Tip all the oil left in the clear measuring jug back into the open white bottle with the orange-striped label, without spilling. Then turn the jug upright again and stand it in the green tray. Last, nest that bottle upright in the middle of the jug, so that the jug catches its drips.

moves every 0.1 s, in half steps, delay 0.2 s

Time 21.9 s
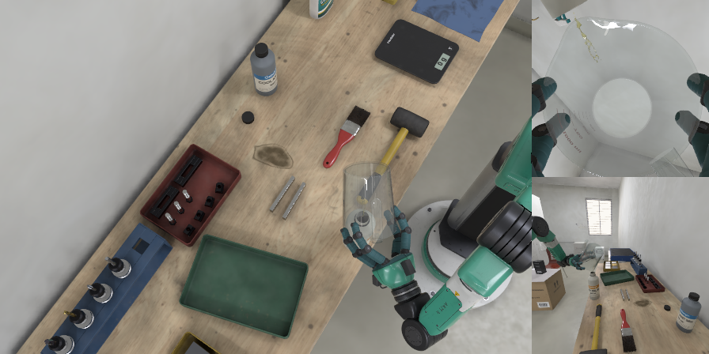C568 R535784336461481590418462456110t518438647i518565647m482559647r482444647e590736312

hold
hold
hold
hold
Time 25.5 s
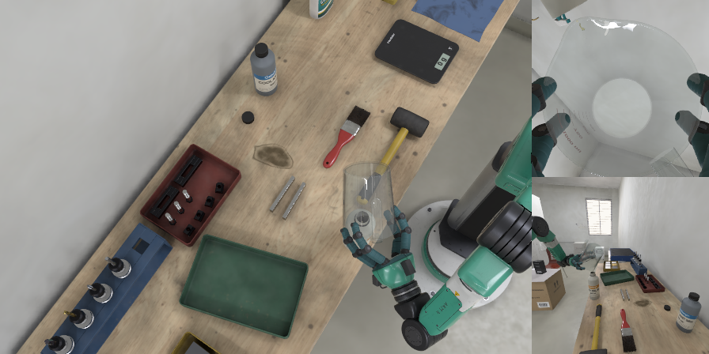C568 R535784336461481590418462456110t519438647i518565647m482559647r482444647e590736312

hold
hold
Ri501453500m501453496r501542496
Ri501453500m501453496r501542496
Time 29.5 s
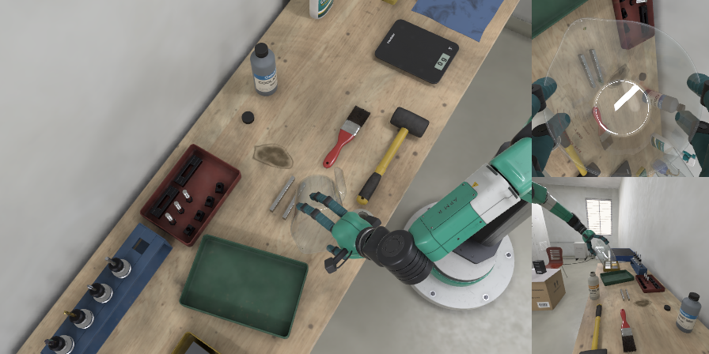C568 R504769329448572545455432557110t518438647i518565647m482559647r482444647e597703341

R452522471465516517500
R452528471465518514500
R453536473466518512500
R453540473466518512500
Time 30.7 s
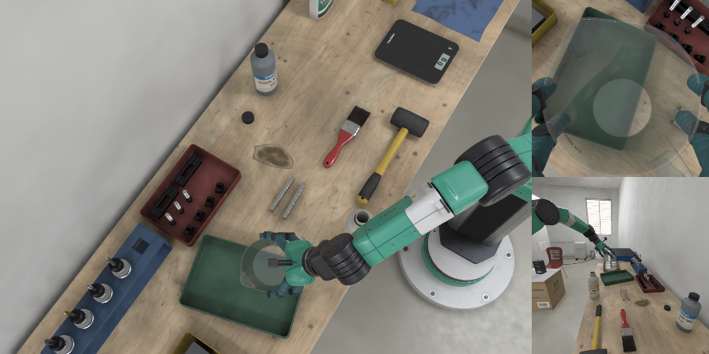C568 R475797312441580510501488599110t518438647i518565647m482559647r482444647e577726339

R484596491485508504500
R492580497
R500554500
R503540500
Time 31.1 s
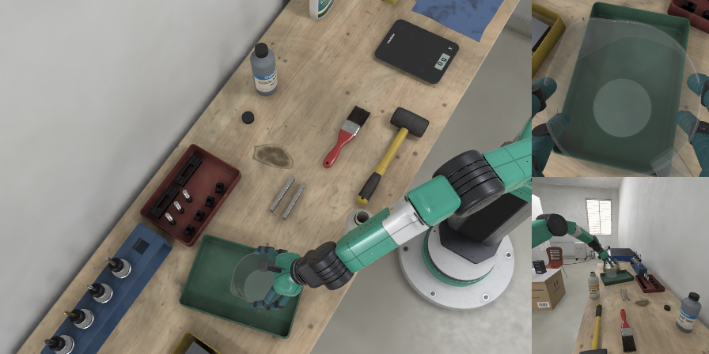C568 R471814309440579505508500600110t518439647i518565647m482559647r482444647e572737337

R500520500
hold
hold
Rt500527502i501460501m501459498r501536498
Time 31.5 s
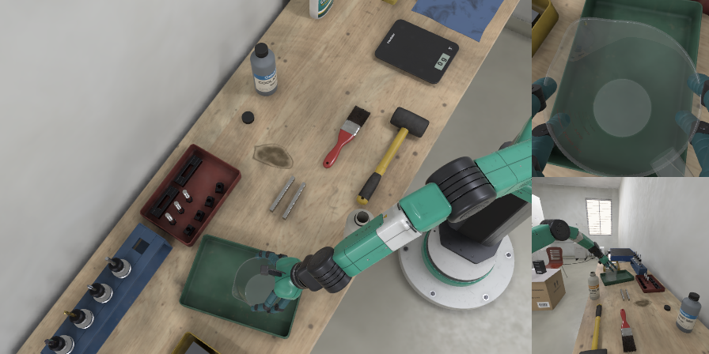C568 R471820309439579505508500600110t518439647i518565647m482559647r482444647e570739337

Rt500511502i500483503m500483502r500515501
Rt500499500i500501500m500501500r500499500
Rt500498500i500503500m500503500r500497500
Rt500496500i500504500m500504500r500496500
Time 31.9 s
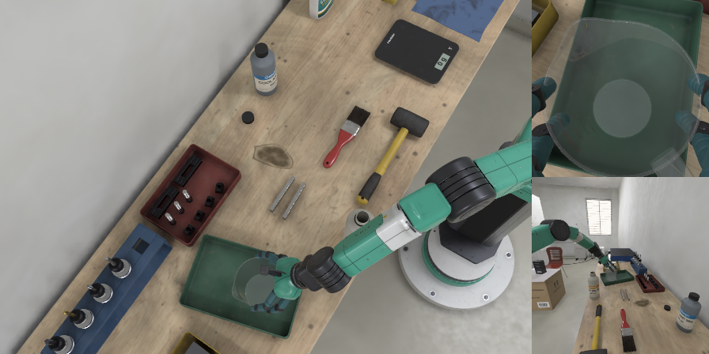C568 R471820309439579505508500600113t518437647i518566647m482560647r482443647e570739337

Rt500489500i500506500m500512500r500484500
Rt500489500i500505500m500512500
Rt500494499m500508499r500490499
Rt500499500
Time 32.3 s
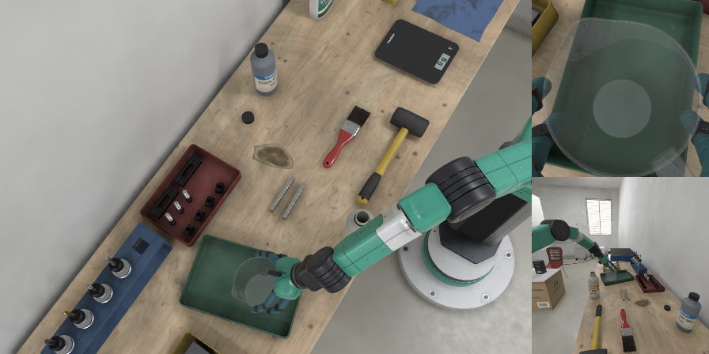C568 R471820309439579505508500600126t518429647i518572647m482570647r482432648e570739337

Rt500501500
hold
R500502500
hold
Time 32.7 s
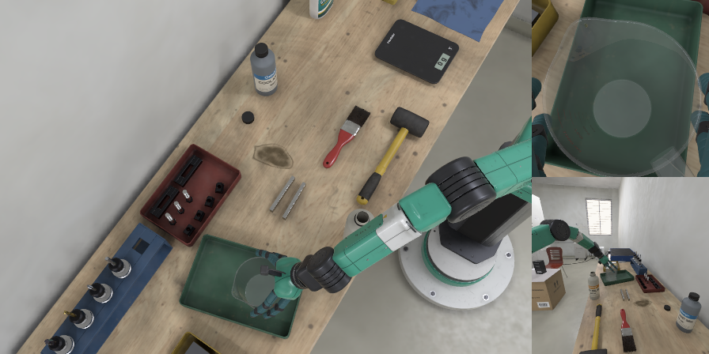C568 R471820309439579505508500600126t518426647i518574647m482574646r482427647e570739337

hold
hold
R503484500
R508466499
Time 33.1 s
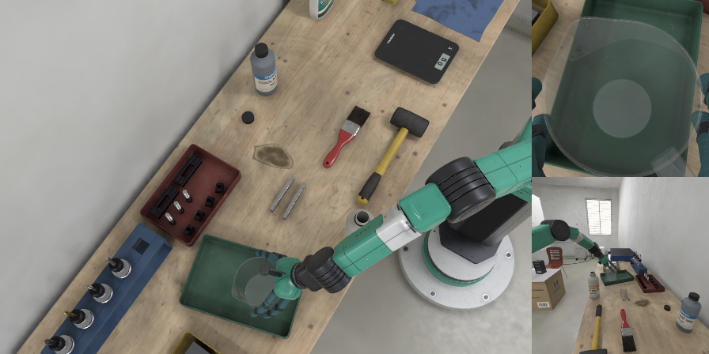C568 R471821309439579505508500600126t518426647i518574647m482574646r482427647e570739337

R514440498
R522428501498500499500
R534414511498494496500
R552412524498488496500
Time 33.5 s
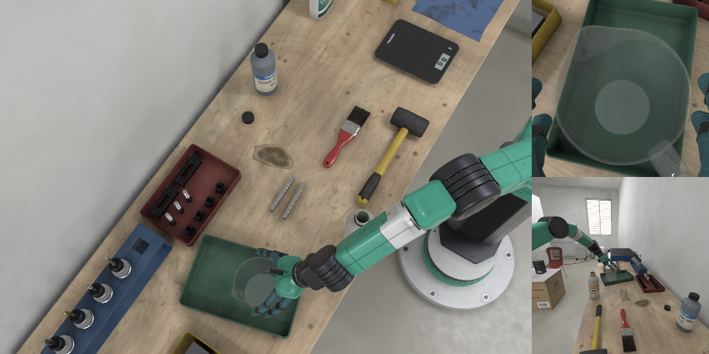C568 R473813309439579505508500600126t518426647i518574647m482574646r482427647e574732338

R569418539496482495500
R581432548494480495500
R589448554492478497500
R593458556493480500500
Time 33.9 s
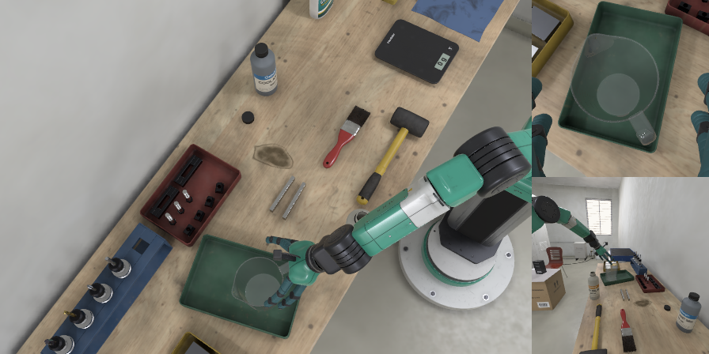C568 R486795315441581496497503600126t518426647i518574647m482574646r482426647e585711346

R597468560494482501500
R597474560496484502500
R599480561498486506500
R600482560500488507500
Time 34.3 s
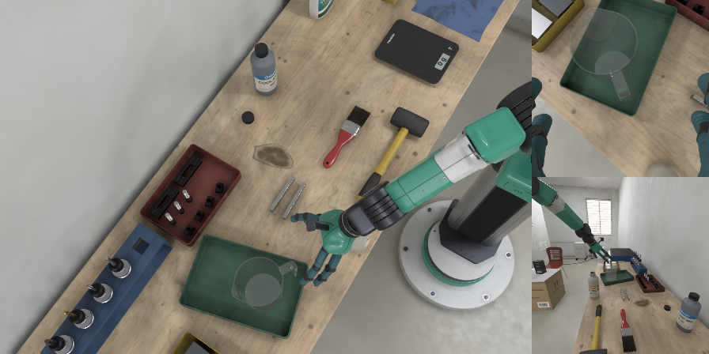C568 R505788327441580485484507598126t518426647i518574647m482574646r482426647e600695358

R600486560501490508500
R599490558503492510500
R589494551504494511500
R575496543506496509500
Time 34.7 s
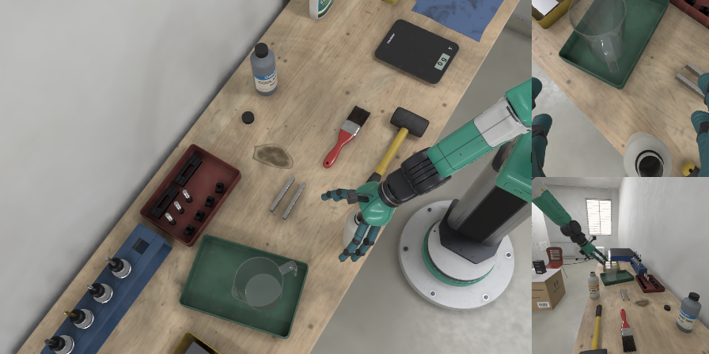C568 R522785337438576481477505597126t518426647i518574647m482574646r482426647e616685366

R556496532505498506500
R536498522504500505500
R519498512
R506500505502500501500
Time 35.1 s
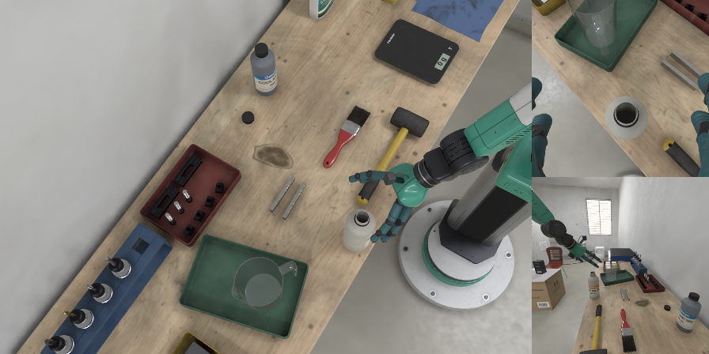C568 R536783346433572482474501597126t518426647i518574647m482574646r482426647e626681370

hold
hold
hold
R496506499t500512500i500489500m500487501r500512500
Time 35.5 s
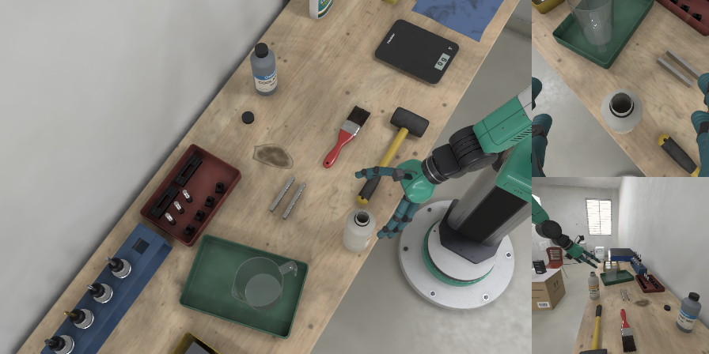C568 R537783346433572482474500597126t518426647i518574647m482574646r482426647e627681370

R492514497m500487500
R487524498t500511499i500490499m500489499r500511499
R484532495t500507499i500491499m500490499r500510499
R481540496t500506500i500490500m500489500r500511500
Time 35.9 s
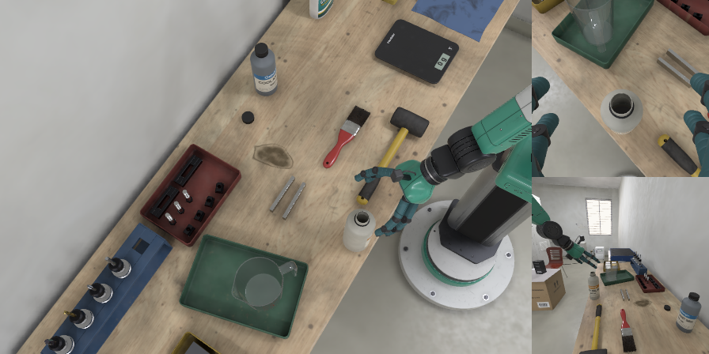C568 R536785346433572482474500597110t518437647i518563647m482562647r482438647e624682369

R479546494t500505500i500489500m500487500r500512500
R479548494t500506500i500489500m500487500r500512500
R482546497t500507500i500489500m500489500r500511500
R487538498t500508500i500491500m500495500r500505500
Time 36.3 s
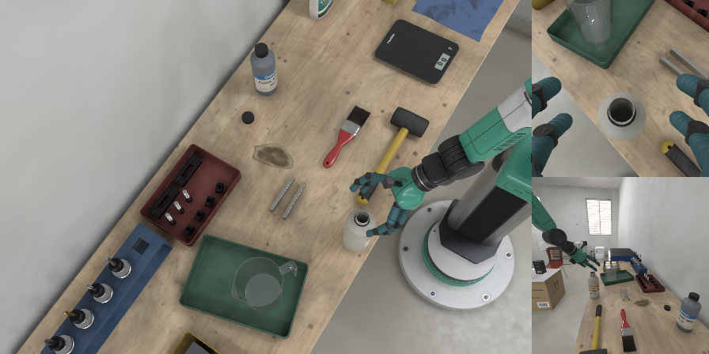C568 R532794345433572482474500597089t518445647i518550647m482548646r482452647e614686367

R491530498t500509500i500495500m500497500r500504500
R494524498t500509500i500497500
R496518499t500501500i500494499m500493499r500507499
R498510499t500509499i500479497m500480497r500520497
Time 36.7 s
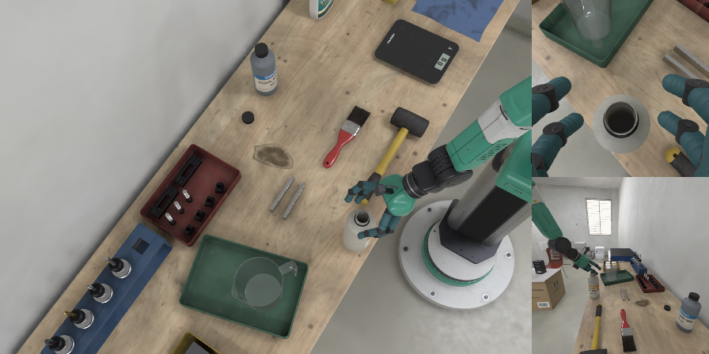C568 R530800345433572482474500597072t518454647i518543647m482542646r482458647e607689365

Rt500505500i500494500m500494500r500506500
Rt500502500i500505501m500506501r500495501
hold
Ri500508500
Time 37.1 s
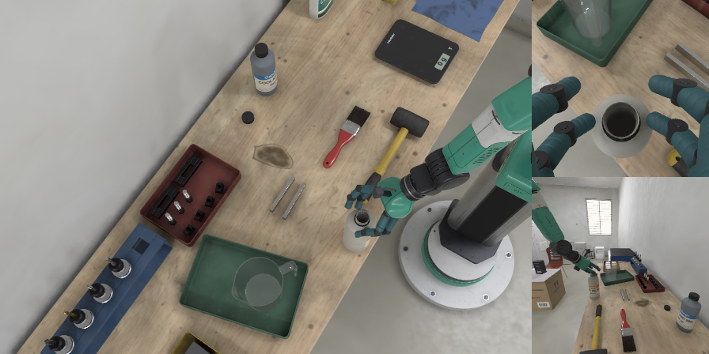C568 R530802344433572482474500597053t518462646i518531646m482531645r482469645e605690365

Rm500503500
Rm500489500r500511500
Rm500486499r500514499
Rm500485498r500515498
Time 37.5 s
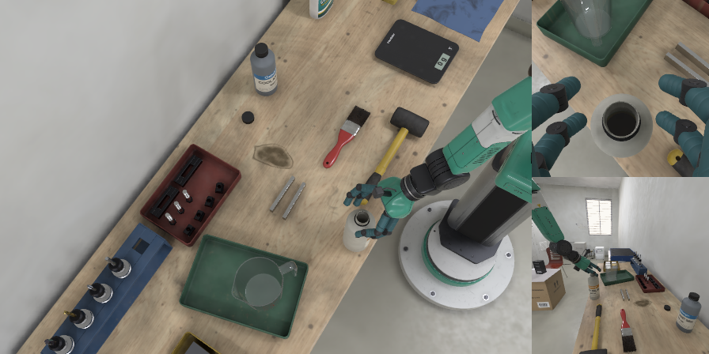C568 R530802344433572482474500597066t518459646i518541647m482539647r482461647e605690365

Rm500485497r500515497
Rm500486496r500514496
Rm500486495r500514495
Rm500486495r500514495
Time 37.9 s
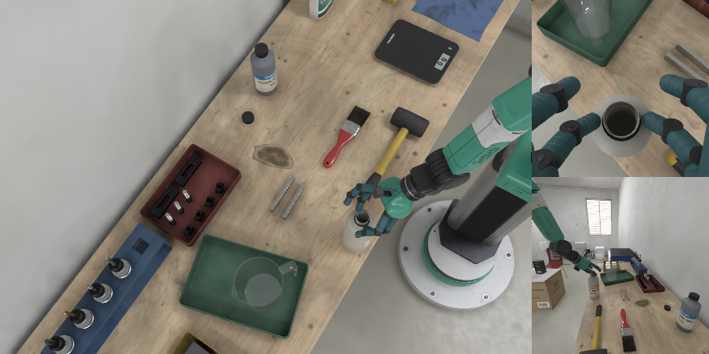C568 R530802344433572482474500597066t518459646i518541646m482522644r482478645e605690365

hold
hold
hold
R498494499
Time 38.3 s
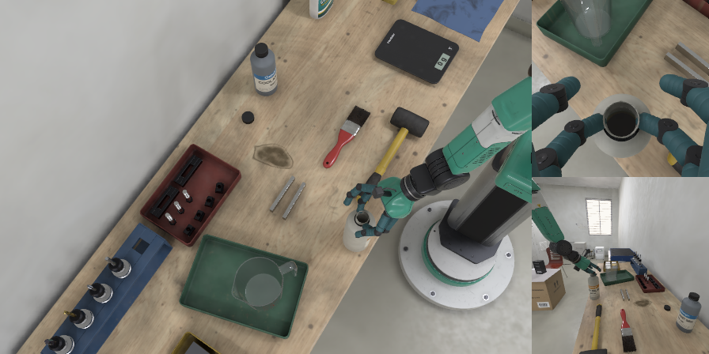C568 R530802344433572482474500597066t518459647i518541646m482522644r482479644e605690365

R496488499
R492478497
R489470494
R484454491500498500500
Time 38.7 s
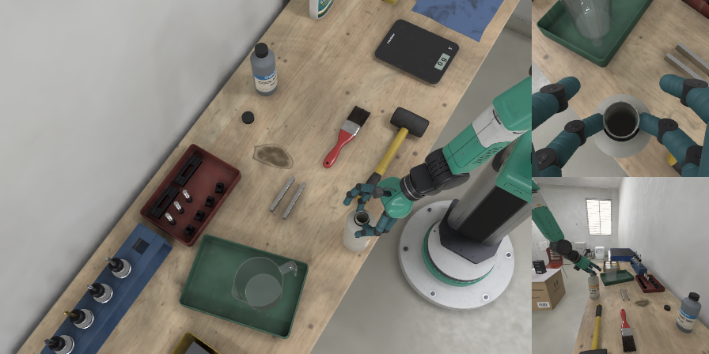C568 R529801344433572482474500597066t518459647i518541646m482522644r482479644e606689365

R480442487
R472428484
R464422481500498500500
R455414477
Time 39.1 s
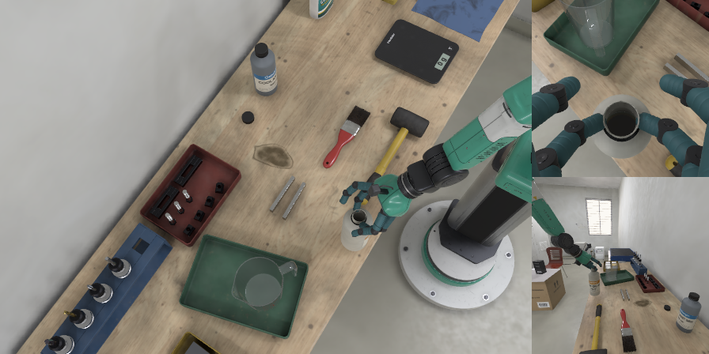C568 R526792342433572482473500596066t518459647i518541646m482522644r482479644e613686366

R450416473500498500500
R441416466500496500500
R433422463500496500500
R424432458500496500500
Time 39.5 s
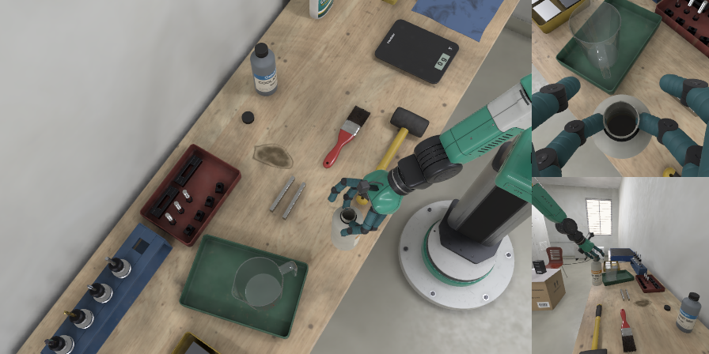C568 R517776337434572481472500596066t518459647i518541646m482522644r482479644e616685366

R419442455499496502500
R416456452
R411466452499496502500
R407478451
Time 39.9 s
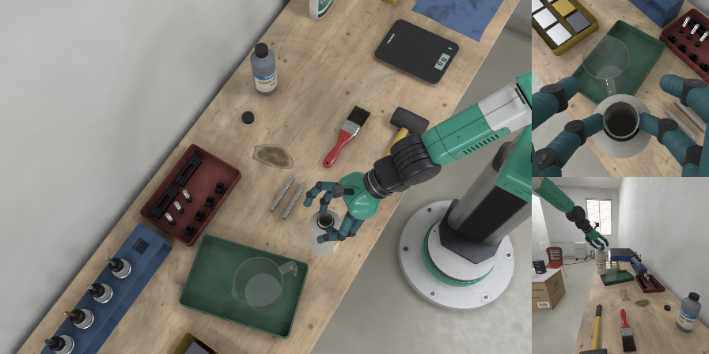C568 R500762328434572479469500595066t518459647i518541646m482522644r482479644e608689363

R407488451500496500500
R414496451
R420498453499498502500
R430502460499498502500
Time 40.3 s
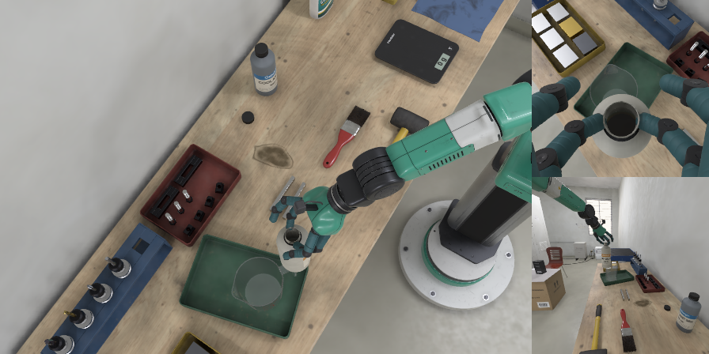C568 R482759318435573477467500594066t518459647i518541646m482522644r482479644e593700356

R441504469
R455506477500498503500
R466504482
R478502489
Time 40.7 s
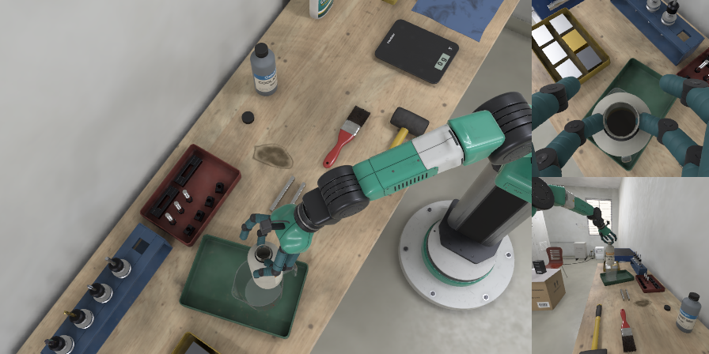C568 R471760311435573477466500594066t518459647i518541646m482522644r482479644e581713351

R486500492
hold
R498500499
hold
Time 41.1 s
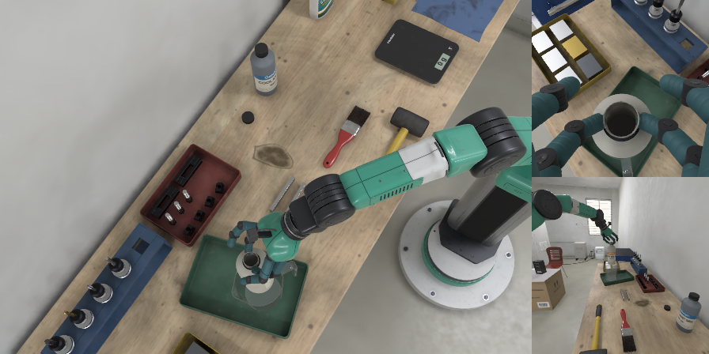C568 R466761309435572476466500594066t518459647i518541646m482522644r482479644e578717350

hold
R502508501
R502516501
R502530501
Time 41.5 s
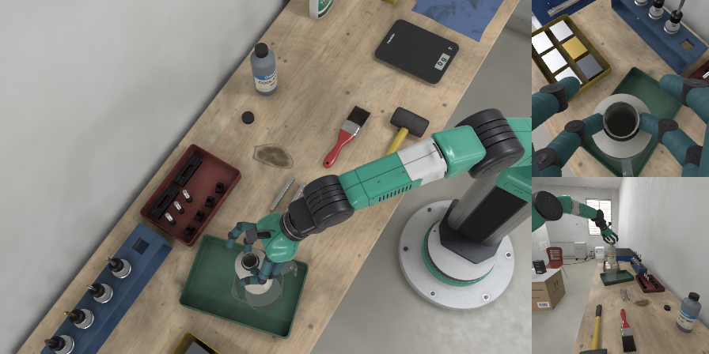C568 R466761309435572476466500594066t518459647i518541646m482522644r482479644e578717350

R500538500
R500552500
R500560500
R503568500
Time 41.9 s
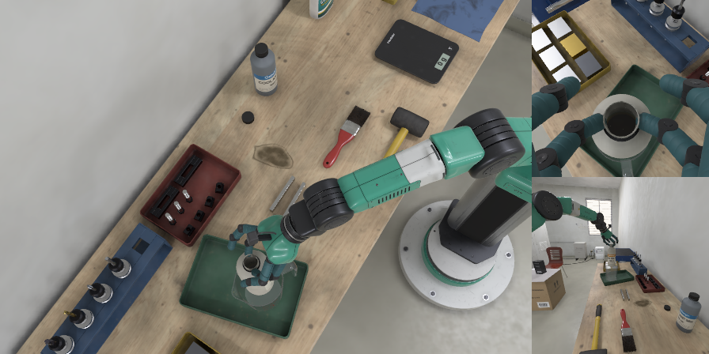C568 R466769309435572476466500594066t518459647i518541646m482522644r482479644e578718350

R502572501
R502576501
R500576500
R500568500
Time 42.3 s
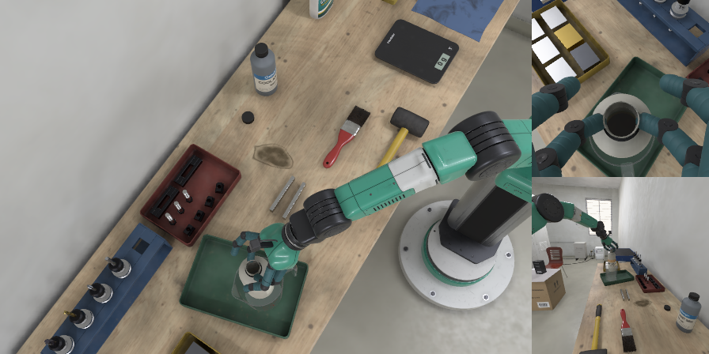C568 R466783309435572476466500594066t518459647i518541646m482522644r482479644e576720349

R501560498
R500546500
R502538501
R502528501
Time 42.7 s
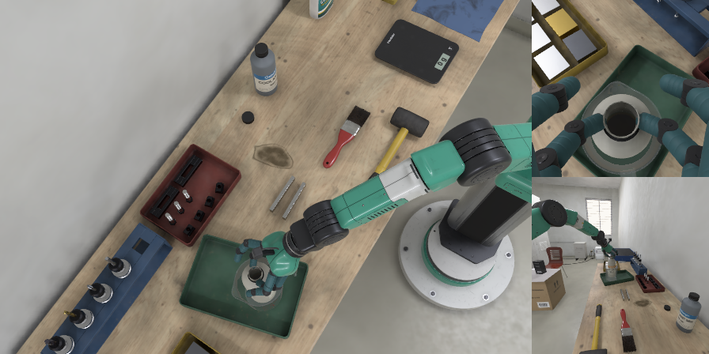C568 R466796309435572476466500594066t518459647i518541646m482522644r482479644e573724348

R502518501
R500508500
R500502500
hold
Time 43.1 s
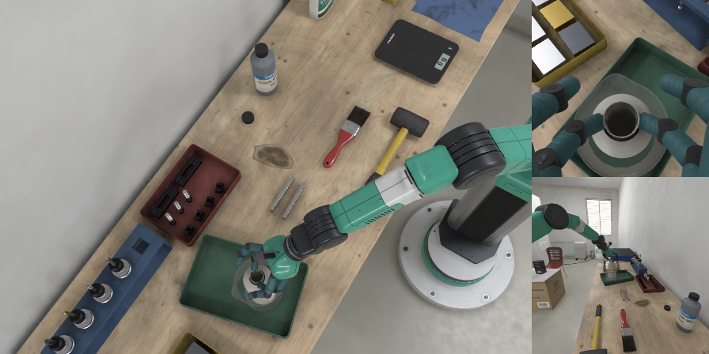C568 R466800309435572476466500594066t518459647i518541646m482522644r482479644e573726348

hold
Rm500511501r500489501
Rm500513502r500487502
Rm500515503r500485503
